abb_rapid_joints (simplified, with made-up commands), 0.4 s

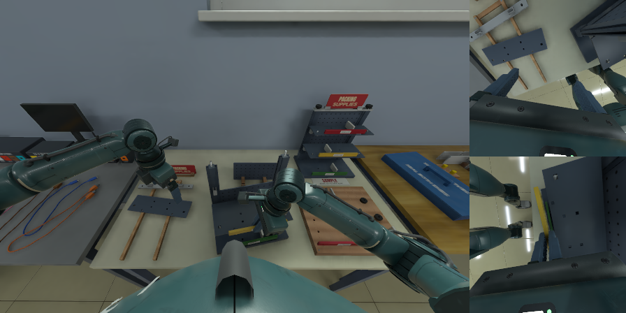R joints 32 31 -52 123 55 -98 -34, 331 -68 156, -1 26 -96, 98 20 4, 6. L joints 66 52 -70 113 77 -97 20, 418 219 225, 0 0 -100, -61 -79 0, 110. Torso joints 495. Base. Head 0 42. Camera 113 0 641, 74 0 -67, 0 -100 0
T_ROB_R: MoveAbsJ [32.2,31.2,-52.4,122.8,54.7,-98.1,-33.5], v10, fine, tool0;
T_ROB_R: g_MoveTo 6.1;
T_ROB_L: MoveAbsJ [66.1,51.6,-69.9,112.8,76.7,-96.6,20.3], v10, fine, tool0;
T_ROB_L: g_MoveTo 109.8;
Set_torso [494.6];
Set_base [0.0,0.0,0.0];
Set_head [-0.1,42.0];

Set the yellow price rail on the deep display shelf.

T_ROB_R: MoveAbsJ [33.7,29.6,-52.9,118.4,54.4,-97.3,-35.6], v60, fine, tool0;
T_ROB_R: g_MoveTo 0.1;
T_ROB_L: MoveAbsJ [66.1,51.6,-69.9,112.9,76.7,-96.7,20.3], v10, fine, tool0;
Set_base [-0.1,0.0,0.0];
